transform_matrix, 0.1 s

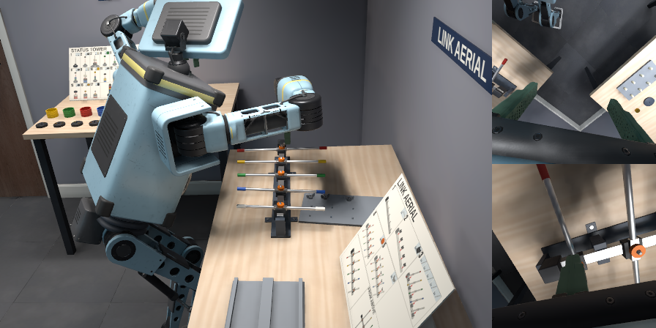R 501 -16 876, 0 0 -100, -57 -82 0, 0. L 290 356 1136, 0 0 -100, 0 100 0, 110. Base. Camera -296 -1437 1628, 36 81 -46, 90 -43 -7
right matrix: 0.819 -0.574 0.000 0.501 -0.574 -0.819 0.003 -0.016 -0.002 -0.003 -1.000 0.876; gripper: 0.000
left matrix: -1.000 0.000 -0.001 0.290 0.000 1.000 0.000 0.356 0.001 0.000 -1.000 1.136; gripper: 0.110
base: 0.000 0.000 0.000

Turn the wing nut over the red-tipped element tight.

right matrix: 0.945 -0.327 -0.001 0.475 -0.327 -0.945 -0.002 -0.027 0.000 0.002 -1.000 0.875
left matrix: -1.000 0.000 0.000 0.290 0.000 1.000 0.001 0.356 0.000 0.001 -1.000 1.136
